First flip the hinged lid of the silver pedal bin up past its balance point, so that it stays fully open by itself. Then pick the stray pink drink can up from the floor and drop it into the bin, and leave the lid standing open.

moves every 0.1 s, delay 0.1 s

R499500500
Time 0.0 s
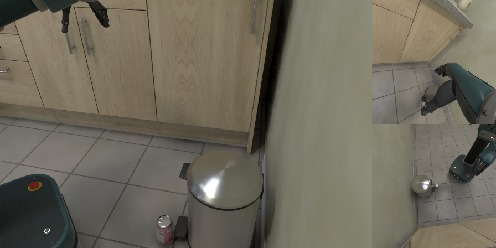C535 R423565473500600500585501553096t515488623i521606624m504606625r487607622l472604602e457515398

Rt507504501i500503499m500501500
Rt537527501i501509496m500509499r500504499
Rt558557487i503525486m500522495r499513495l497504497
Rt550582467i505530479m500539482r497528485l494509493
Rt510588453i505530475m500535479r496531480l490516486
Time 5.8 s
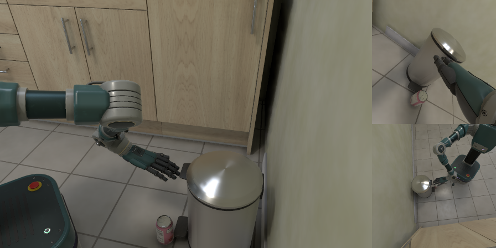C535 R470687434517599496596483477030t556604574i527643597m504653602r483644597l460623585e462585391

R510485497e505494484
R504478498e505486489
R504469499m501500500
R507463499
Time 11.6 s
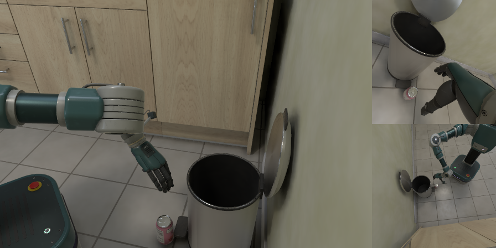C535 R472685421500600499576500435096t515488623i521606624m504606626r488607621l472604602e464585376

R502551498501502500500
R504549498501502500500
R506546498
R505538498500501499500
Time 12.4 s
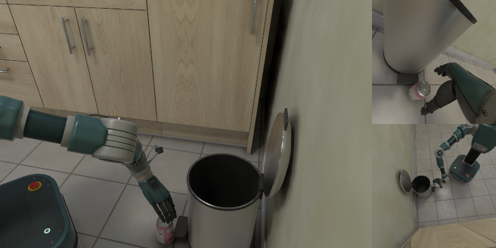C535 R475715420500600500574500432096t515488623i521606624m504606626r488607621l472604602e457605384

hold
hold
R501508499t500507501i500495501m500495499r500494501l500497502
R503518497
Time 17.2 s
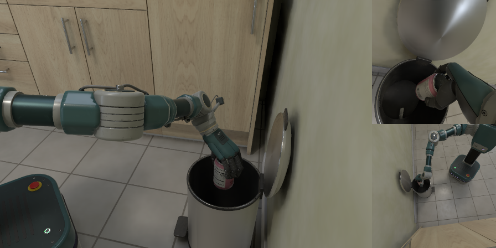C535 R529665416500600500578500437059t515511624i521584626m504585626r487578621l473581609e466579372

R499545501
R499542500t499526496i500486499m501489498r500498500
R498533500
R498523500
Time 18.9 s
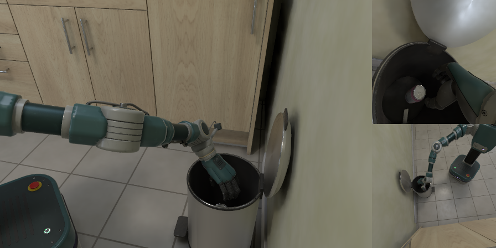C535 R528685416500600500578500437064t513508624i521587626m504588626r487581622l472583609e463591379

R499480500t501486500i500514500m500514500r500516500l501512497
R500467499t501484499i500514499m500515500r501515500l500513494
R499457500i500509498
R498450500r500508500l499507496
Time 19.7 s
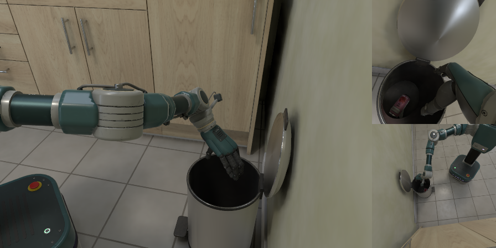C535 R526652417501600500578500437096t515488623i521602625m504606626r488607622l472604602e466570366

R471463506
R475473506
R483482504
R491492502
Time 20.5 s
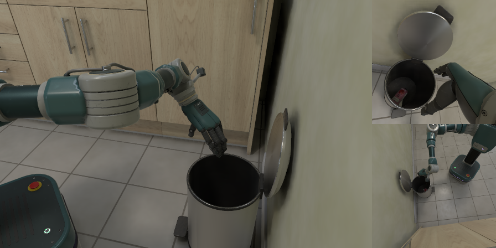C535 R514637420500600500578500437096t515488623i521602625m504606626r488607622l472605602e466562362

hold
hold
hold
hold
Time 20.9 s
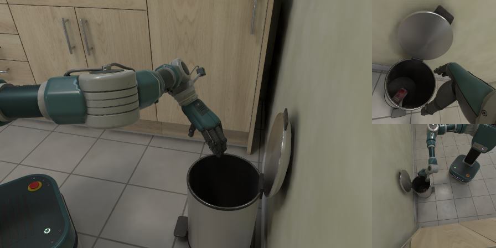C535 R514637420500600500578500437096t515488623i521603625m504606626r488607622l472605602e466562362

hold
hold
hold
hold
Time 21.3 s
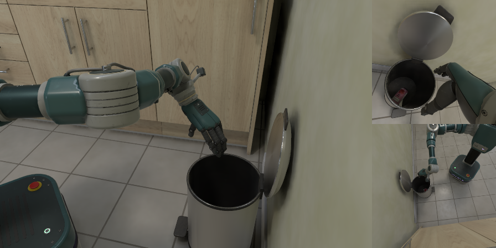C535 R514637420500600500578500437096t515488623i521603625m504606626r488607622l472605602e466562362

done
